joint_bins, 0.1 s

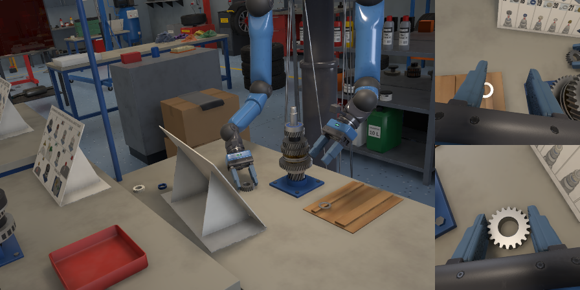R joints 10 1 80 45 -51 115, 568 -181 21, 63 44 -64, 57 -82 0, 55. L joints 0 13 92 37 -70 131, 628 86 169, 52 -56 -64, -74 -67 0, 55. Torso joints 707. Base. Camera 1784 224 695, -86 -35 -37, -34 93 -11

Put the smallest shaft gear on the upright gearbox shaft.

128 127 135 125 124 133 116 128 128 128 128 128 128 149 128 128 128 128
